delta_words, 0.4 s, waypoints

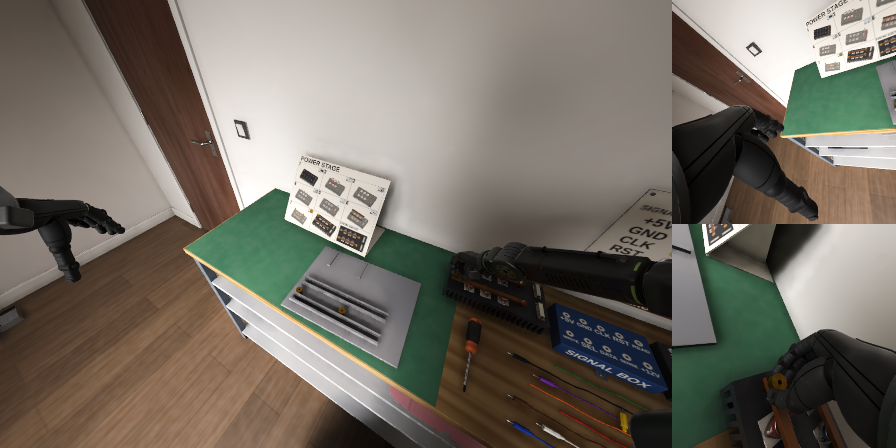R 387 581 434, 1 100 0, -16 0 99, 14, tips 13 25 104, 20 52 105, 5 53 105, -8 34 54, -18 33 49. L -377 260 241, 0 100 0, 13 0 -99, 81, tips 13 10 103, 18 -89 104, 3 -90 105, -11 -90 102, -24 -88 86. Base. Camera 664, 0 65 76, 100 0 0

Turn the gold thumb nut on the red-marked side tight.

R right 0 cw 29 close 14t501512496i499493498m500494498r500500497l501500498 L right 0 B500500500
